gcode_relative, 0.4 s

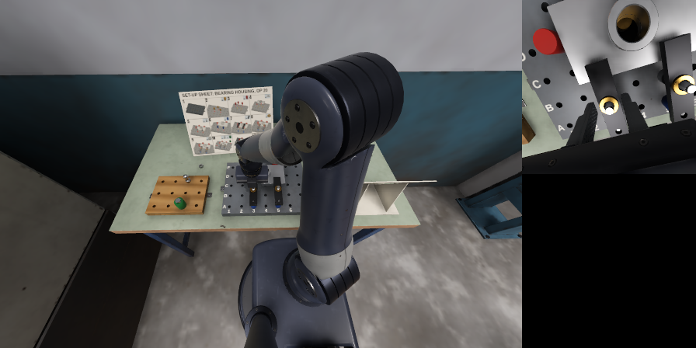R 361 175 92, 0 0 -100, 0 -100 0, 37. Base. Head -1 55. Camera 12 152 694, 57 -1 -82, -2 -100 0

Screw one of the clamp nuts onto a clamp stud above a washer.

G91 G1 X1.7 Y1.8 Z18.4 A0.0 B0.0 C0.0 S37.5
